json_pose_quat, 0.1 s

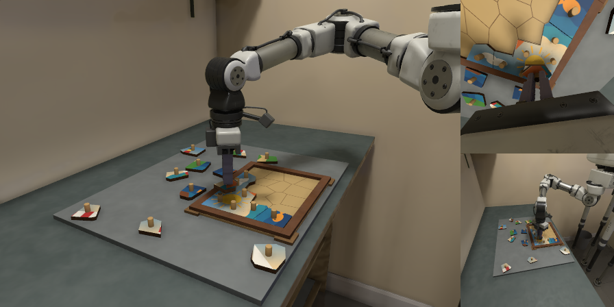R 641 76 84, 0 0 -100, -57 82 0, 10. Base. Camera 294 650 390, 48 -81 -35, -86 -50 -1
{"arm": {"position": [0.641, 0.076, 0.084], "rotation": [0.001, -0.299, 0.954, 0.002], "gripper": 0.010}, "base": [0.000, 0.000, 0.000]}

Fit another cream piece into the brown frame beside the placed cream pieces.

{"arm": {"position": [0.613, 0.059, 0.085], "rotation": [-0.001, -0.381, 0.924, -0.002], "gripper": 0.000}}
